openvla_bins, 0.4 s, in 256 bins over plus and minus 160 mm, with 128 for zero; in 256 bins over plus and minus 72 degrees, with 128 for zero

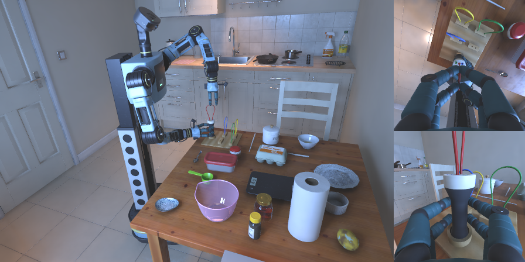R 92 -14 1600, 96 -18 21, 27 42 -87, 21, tips 19 -18 129, 19 19 130, -19 19 130, -19 -18 130. L 101 -172 1519, 7 89 45, 0 45 -89, 0, tips 19 5 132, 19 -7 132, -19 -7 131, -19 7 131. Base. Camera 788, -7 -89 -45

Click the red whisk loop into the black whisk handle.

128 128 128 128 128 128 14 128 128 128 128 128 128 128 128 128 128 128 128 128 124 126 128 128 128 0 128 134 129 128 122 129 128 122 128 128 134 128 128 128 128
